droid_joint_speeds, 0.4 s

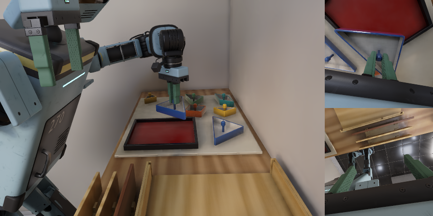R joints 40 131 23 120 -36 98 -143, 281 -329 1231, 0 0 -100, 0 -100 0, 110. L joints 121 44 -83 116 98 -98 -66, 437 182 1014, 0 0 -100, -65 76 0, 14. Torso joints 415. Base. Camera 485 -786 1315, -9 94 -32, 100 7 -6

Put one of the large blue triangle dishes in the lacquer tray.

[-0.01, 0.00, 0.00, 0.01, 0.00, -0.01, 0.00, 0.00, -0.02, -0.46, -0.08, -0.38, -0.09, 0.08, -0.04, 0.92, 0.003, 0.000, 0.000, 0.000]
